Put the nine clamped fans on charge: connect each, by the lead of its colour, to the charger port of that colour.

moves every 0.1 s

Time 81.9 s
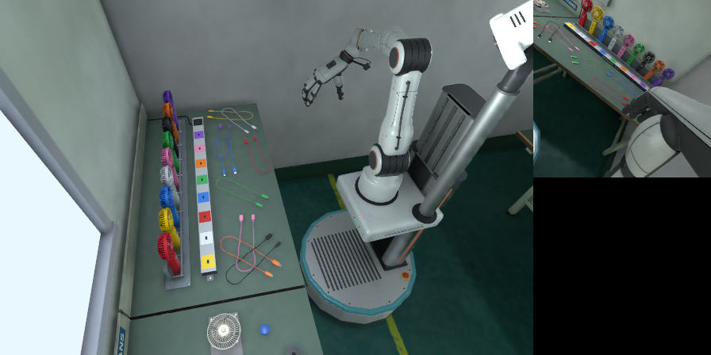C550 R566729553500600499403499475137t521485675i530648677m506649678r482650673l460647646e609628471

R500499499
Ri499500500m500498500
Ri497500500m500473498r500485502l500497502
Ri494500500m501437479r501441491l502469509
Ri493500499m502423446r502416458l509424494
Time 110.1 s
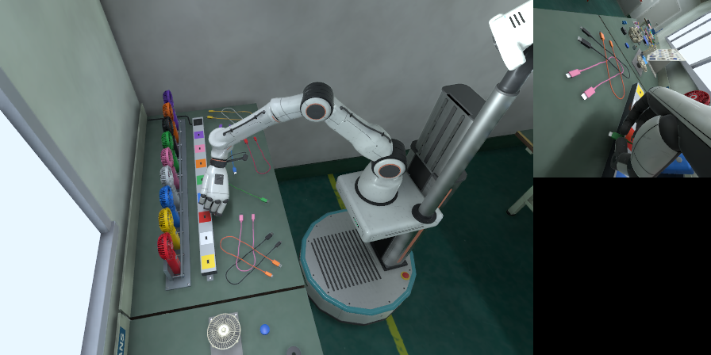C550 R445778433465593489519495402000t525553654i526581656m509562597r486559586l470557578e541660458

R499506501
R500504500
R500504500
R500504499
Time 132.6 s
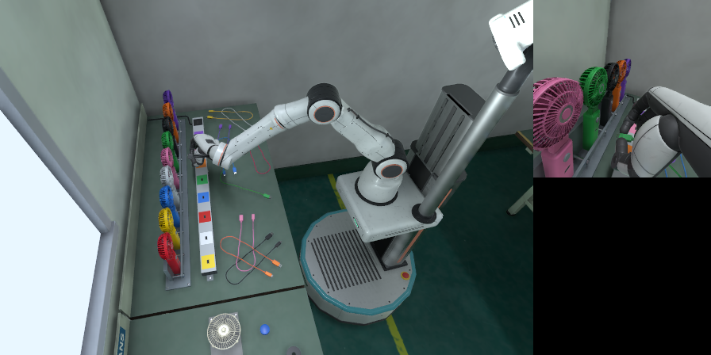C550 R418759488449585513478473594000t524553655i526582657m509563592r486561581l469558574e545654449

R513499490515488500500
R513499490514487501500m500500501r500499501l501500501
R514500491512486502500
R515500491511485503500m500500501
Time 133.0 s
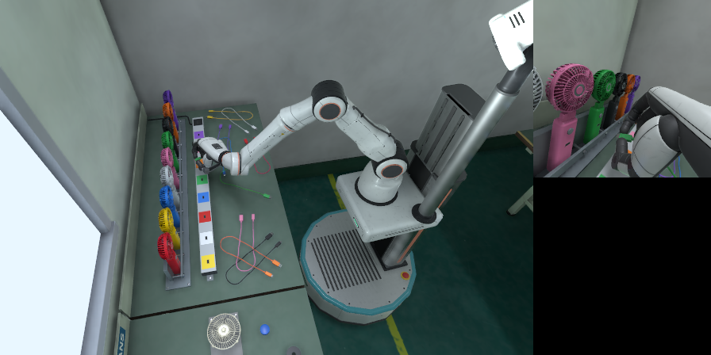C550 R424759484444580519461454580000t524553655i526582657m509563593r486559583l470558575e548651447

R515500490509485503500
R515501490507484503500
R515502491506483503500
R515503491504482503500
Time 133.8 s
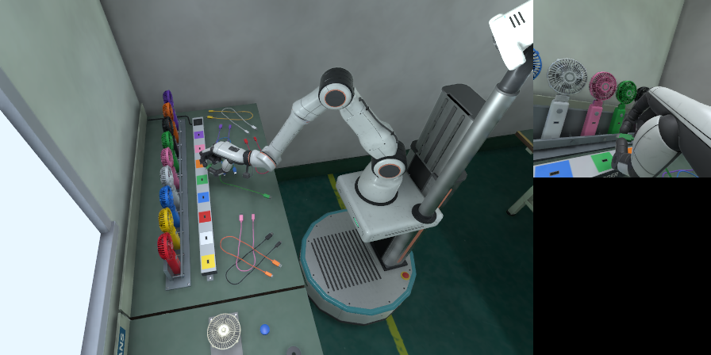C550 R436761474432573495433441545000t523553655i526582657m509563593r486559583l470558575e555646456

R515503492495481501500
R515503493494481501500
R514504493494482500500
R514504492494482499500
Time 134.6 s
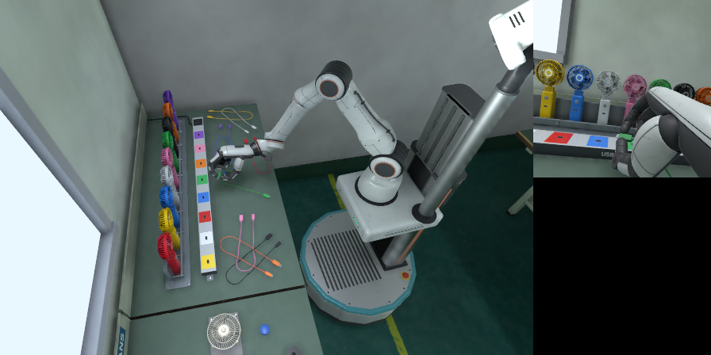C550 R449765463451572451415448510000t523553655i526582657m509563593r486559583l470558575e556650473

R510503494498481496500
R509503495499482496500
R509504494501482495500
R509504494503482495500
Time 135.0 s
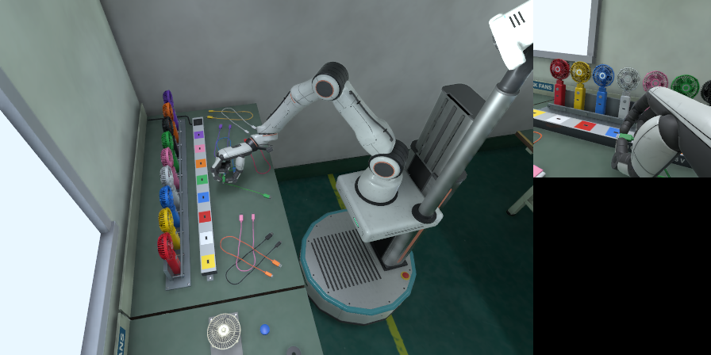C550 R454767460472574439412455486000t523553655i526582657m509563593r486559583l470558575e554654478

R508503494504482494500
R508503494505483494500
R508503494506484494500
R507503494507484494500
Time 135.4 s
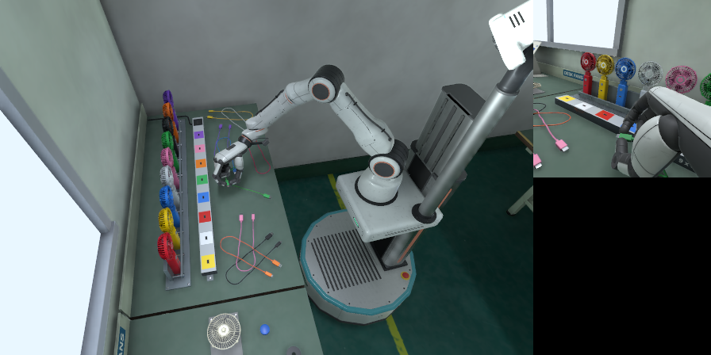C550 R458769458491580440414463463000t523553655i526582657m509563593r486559583l470558575e551657479

R507503493508484494500
R507504493508485493500
R507503493509486493500
R508504493510486493500
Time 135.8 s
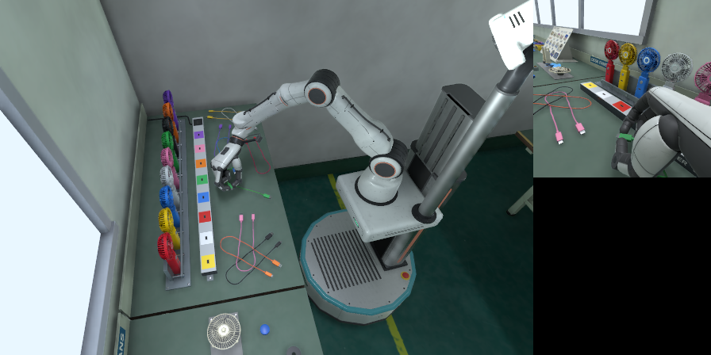C550 R462772455513586451423478440000t523553655i526582657m509563593r486559583l470558575e548659476

R509506492510486493500
R511510490509487492500
R512513489508489492500
R512518491505493493500
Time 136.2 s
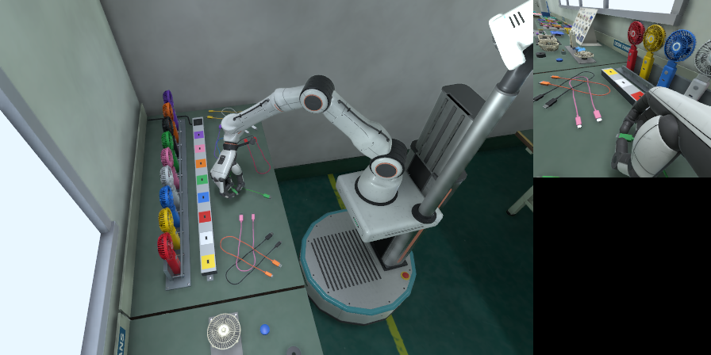C550 R468778452533589469436497424000t523553655i526582657m509563593r486559583l470558575e544662472

R509520493501497495500
R505517496
R502512499
R501507500
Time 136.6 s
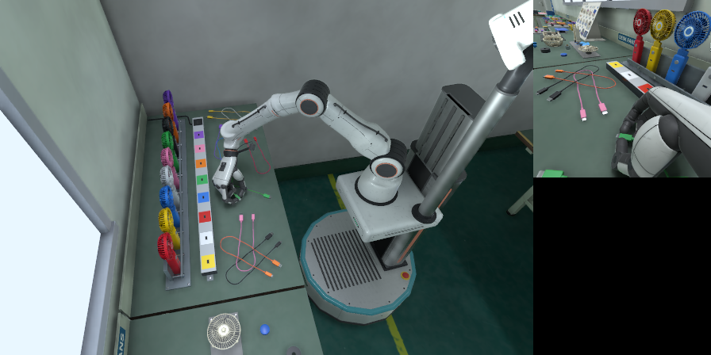C550 R470785451537588469437500423000t523553655i526582657m509563593r486559583l470558575e541666472

R501505500t501503499m500500501r500500501l501500501
Rt501500499i500499498m500500503r500499503l501499502
Rt500495500i499504499m500499507r499500505l500500504
R501500499t500491501i499507499m500500507r500499505l501498507
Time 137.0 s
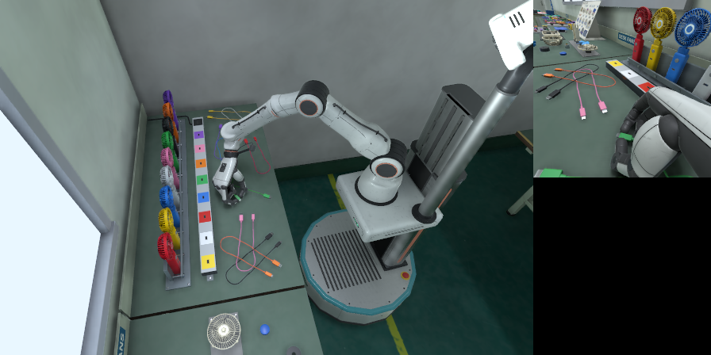C550 R470786451537588469437499423002t524551654i525585656m509562598r486559587l470558578e540667472

Rt500491501i499507500m500501506
Rt500492501m500500503r500500503l501498504
Rt500494501m499500503r500500503l500500502
Rt500495501l500500502
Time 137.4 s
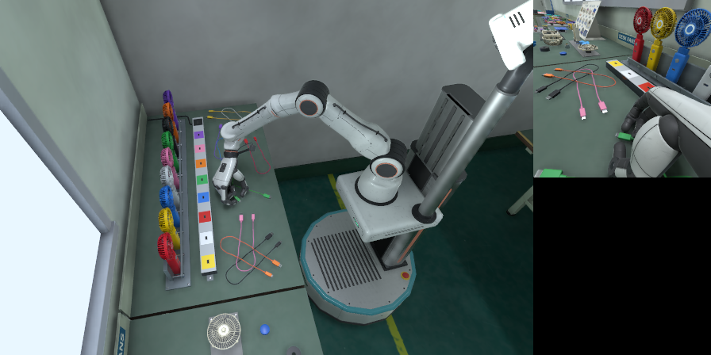C550 R470786450536588470437499423012t525543654i525590656m509562603r486558591l470556584e540667472

R501499500m500500503r500499502
R501496500r500499502
R501491500
R501485500t499501500i500499500
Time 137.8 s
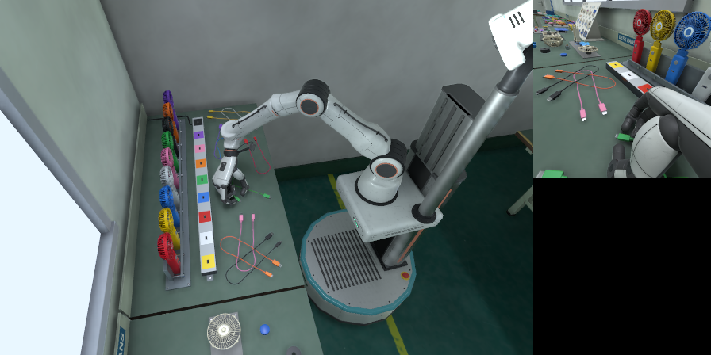C550 R470783451536588469437499423016t525540655i525591657m509562605r486557593l470556585e541666472

R500480500t500503500
R497477502
R494476505
R496485504
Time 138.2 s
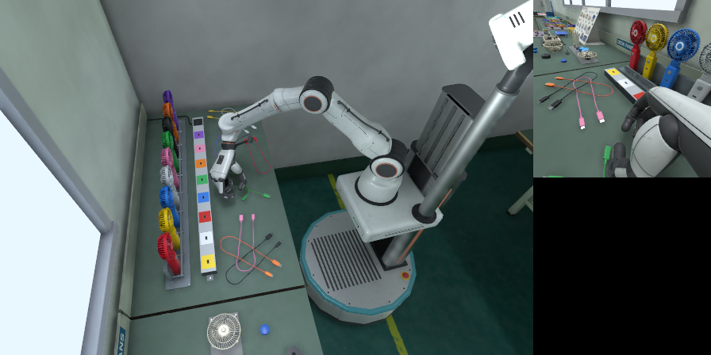C550 R468774452536588470437499423012t525543655i525590657m509562605r486557593l470556585e543663471

hold
hold
R501499500
R501498500t500502500i501497500
R504495501501503500500t500501499i500498499
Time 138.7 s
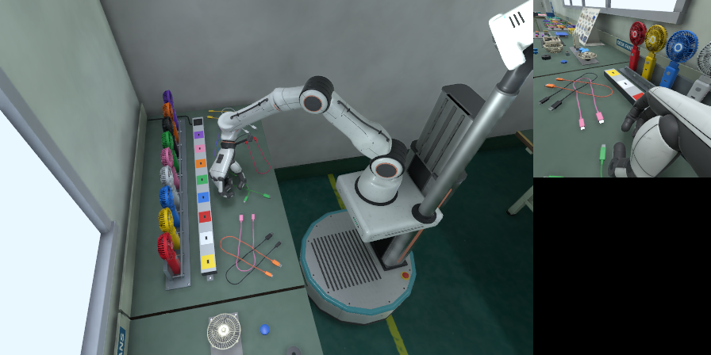C550 R468774452536588469437499423012t525543655i525590657m509562605r486557593l470556585e543663471

R507492502501506500500t501510496i502490496m500500497r500500498l500500497
R508494503501510501500t500503500i500498500m499500500r500500501l500499500
R508498503501513502500t500506498i501494498m500500498r500500499l500500499
R509500503502516502500t499497502i499503502m500500502r500500502l500500501
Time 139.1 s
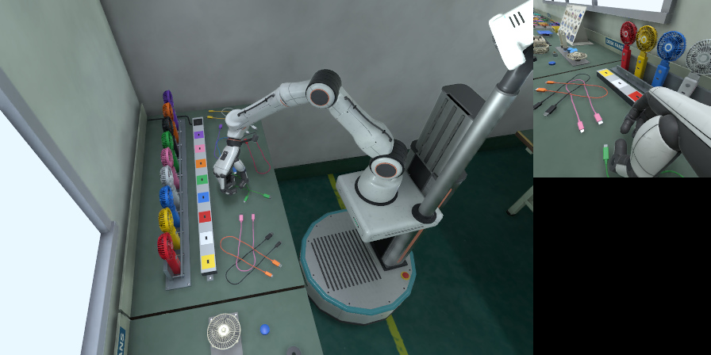C550 R471772453531589466426500433003t525549654i526584655m509562604r486557593l470555584e549655471

R509500503502517501500
R509501503502517501500
R509501503503516502500
R509502503503516502500
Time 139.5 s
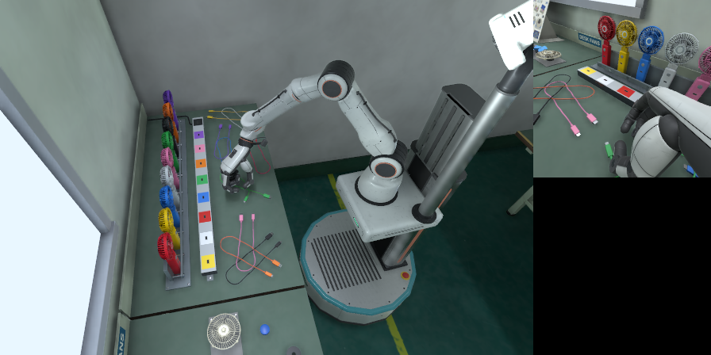C550 R473773454521590462412500452006t524547655i525586656m509562605r486557594l469556584e558647469

R508502503503517502500
R508503502502517502500
R508503502502516502500
R508503502503516501500
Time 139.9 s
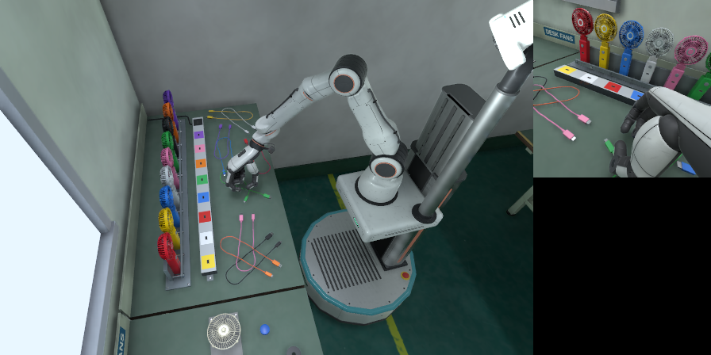C550 R476775456507592461402498479007t524547655i525586656m509562606r486557594l469556584e565640466

R508503502503517501500
R507504501503517502500
R506505501502516502500
R506505501502513501500
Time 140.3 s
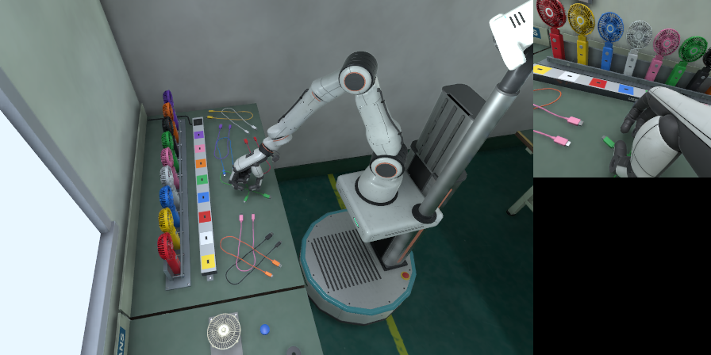C550 R478777457497593464400497501007t524547655i525586656m509562606r486557594l469556584e571636462

R505505501502510500500
R504506501501507500500
R503507501501504501500
R502505500
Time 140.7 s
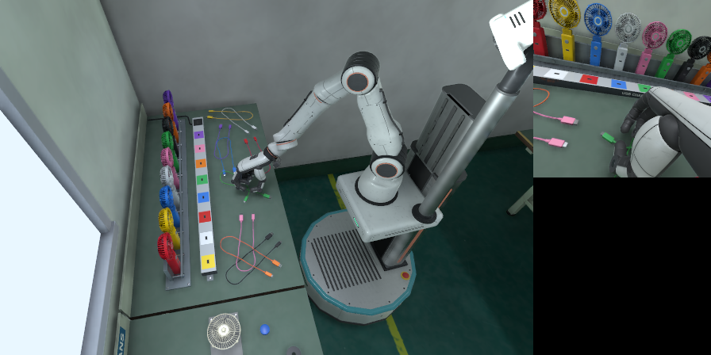C550 R480780458491594466401496516007t524547655i525586656m509562606r486557594l469556584e571636461

hold
hold
R497504492
R494508485500499501500
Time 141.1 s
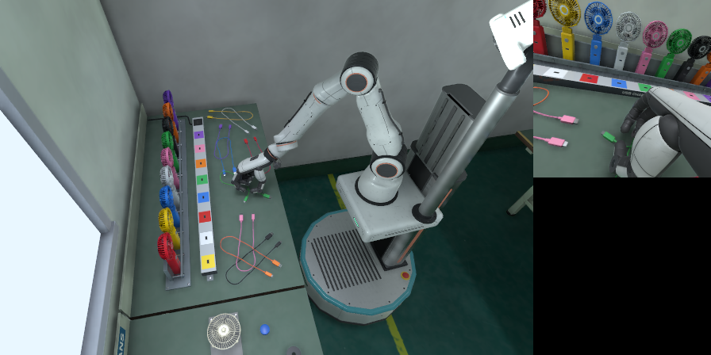C550 R480781457491594467401496516007t524547655i525586656m509562606r486557594l469556584e570636460

R496511487
R499510494
R500508498
R500504500
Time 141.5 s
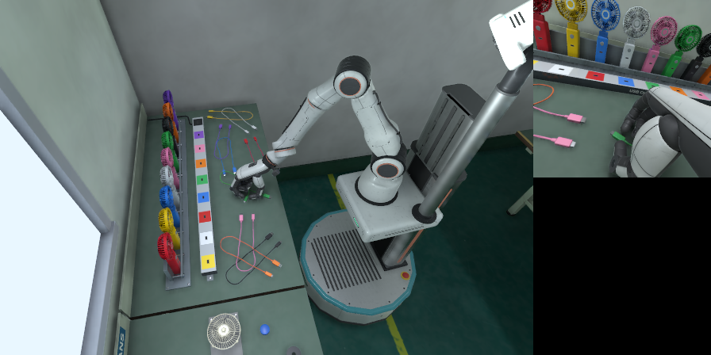C550 R478786453490594467401495515007t524547655i525586656m509562606r486557594l469556584e566639460

R501502500
Rt500504500i500498500
Rt500506500i501495500
hold
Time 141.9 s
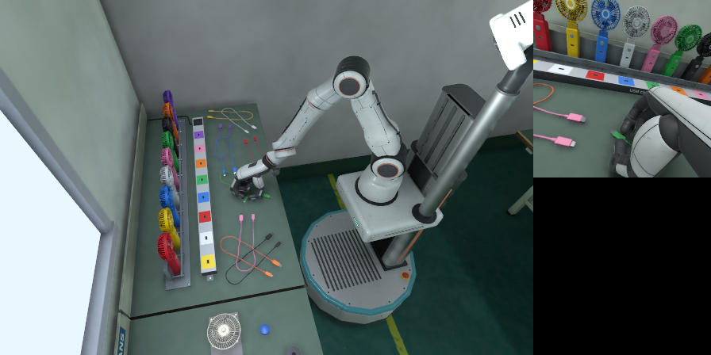C550 R478786453490594467401495515001t525551654i526583657m509562605r486557594l469556584e566639460

Ri500495500
Rt499498501i499500500
Rt500499500i500499499m500500498r500500497l501500499
Rm500500496r500500496l501500497
R501497500t499501500i500498499m500499495r500500496l501501496
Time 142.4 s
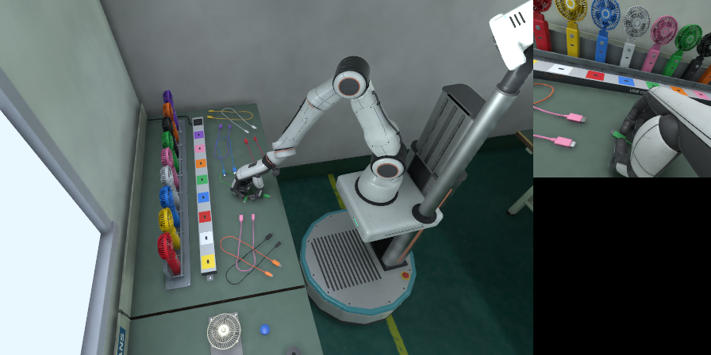C550 R478786453490594467401495515000t525551654i526582656m509562604r486557592l470556583e565639460

R501493500m500500496r500501496
R501488500m500500497l500501498
R501485500t500501500i500499500
R500489500
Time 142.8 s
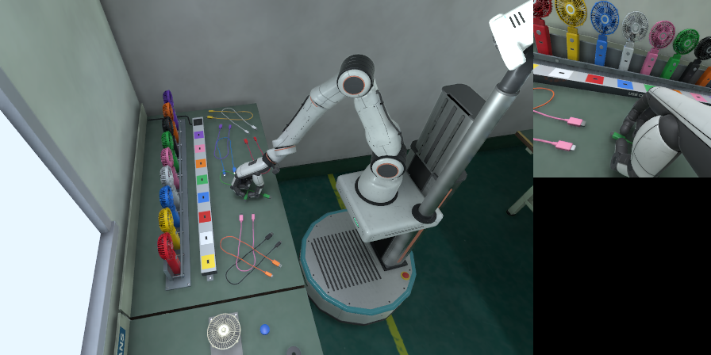C550 R478782453490594467401495515000t524551654i526580656m509562599r486558588l470557580e569637459

Ri500499500m500500499
Ri500499500r499500499
Rt500501500
R501498500i500499500
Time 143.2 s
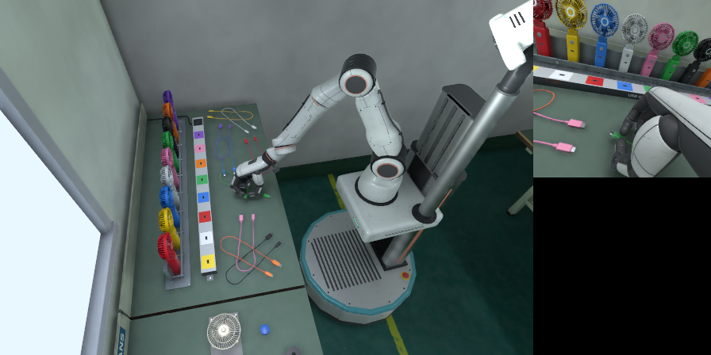C550 R478781453490594467401495515000t524552654i526580656m509562598r486558588l470557579e570636459

R498490498501498501500
R495483496502495502500i500498500
R493483495503490503500t500501499
R492488495505486504500
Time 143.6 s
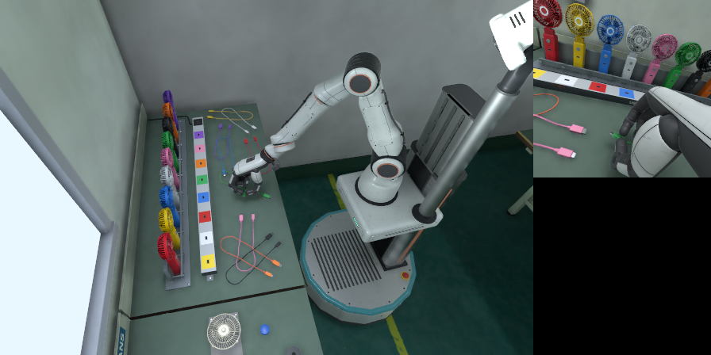C550 R476776451490594469401492507000t524552654i526579657m509562598r486558588l470557579e572635458

R491492495505484505500t500502500
R491493494505483506500
R492494495505483506500
R493494495505483506500
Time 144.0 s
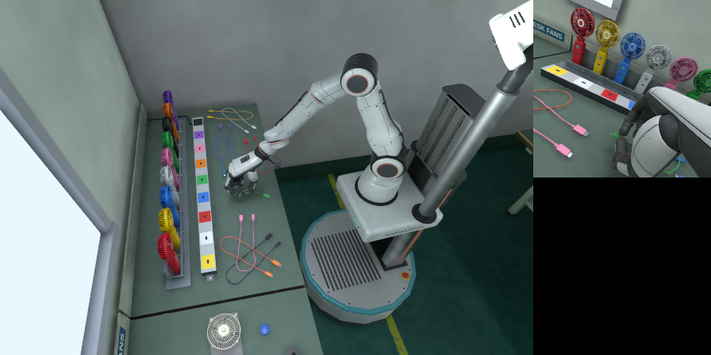C550 R472773449490596474403484481000t524553654i526580657m509562598r486558588l469557579e570636459

R492495495504484505500
R492495494504484505500
R492496494505484506500
R492496494505484506500
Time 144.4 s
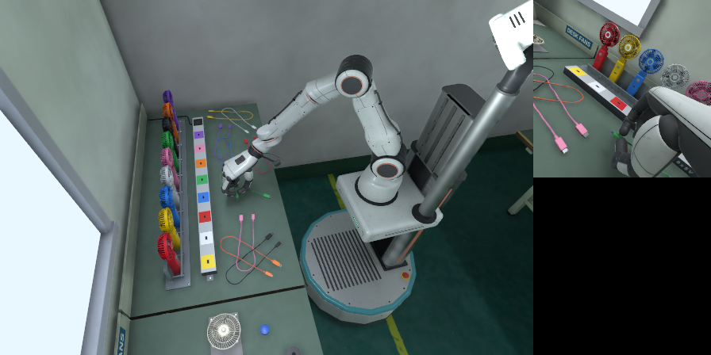C550 R468771447487597479413479456000t524553654i526580657m509562598r486558588l469557579e567638460

R492496494505484505500
R492497494505484505500i501497498
R491497494504484506500
R491497494504484506500
